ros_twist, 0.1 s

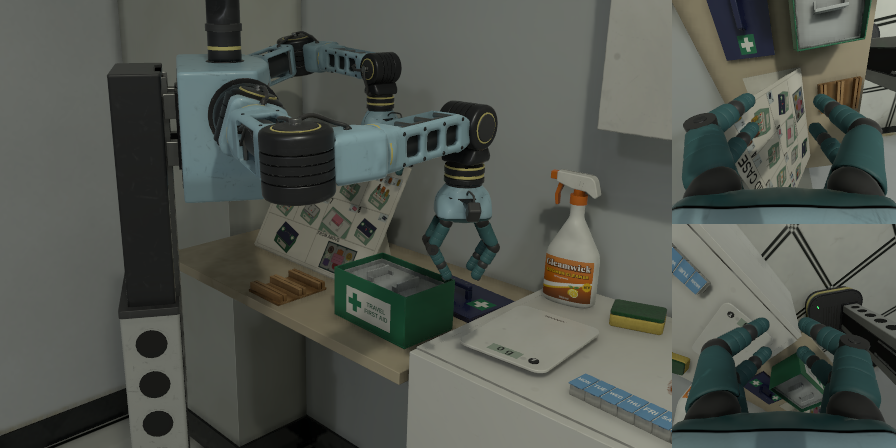R 375 -371 252, 0 0 -100, -99 17 0, 29, tips 19 -23 131, 19 23 131, -19 23 131, -19 -23 131. L 390 163 277, 1 -1 -100, -95 -31 0, 59, tips 18 38 131, 19 -38 131, -19 -38 131, -19 38 131. Base. Camera -28 -1387 669, 19 93 -31, 98 -20 0

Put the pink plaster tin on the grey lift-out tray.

right_twist: {linear: {x: 0.000, y: 0.000, z: 0.000}, angular: {x: 0.00, y: 0.00, z: 0.00}}
right_gripper: {position: 0.029}
right_thumb: {thumb_x: 0.000, thumb_y: 0.000, thumb_z: 0.000}
right_index: {index_x: 0.000, index_y: 0.000, index_z: 0.000}
right_middle: {middle_x: 0.000, middle_y: 0.000, middle_z: 0.000}
right_ring: {ring_x: 0.000, ring_y: 0.000, ring_z: 0.000}
left_twist: {linear: {x: -0.034, y: 0.155, z: 0.017}, angular: {x: -0.02, y: 0.01, z: 1.46}}
left_gripper: {position: 0.059}
left_thumb: {thumb_x: 0.000, thumb_y: 0.000, thumb_z: 0.000}
left_index: {index_x: 0.000, index_y: 0.000, index_z: 0.000}
left_middle: {middle_x: 0.000, middle_y: 0.000, middle_z: 0.000}
left_ring: {ring_x: 0.000, ring_y: 0.000, ring_z: 0.000}
cmd_vel: {linear: {x: 0.000, y: 0.000}, angular: {z: 0.00}}
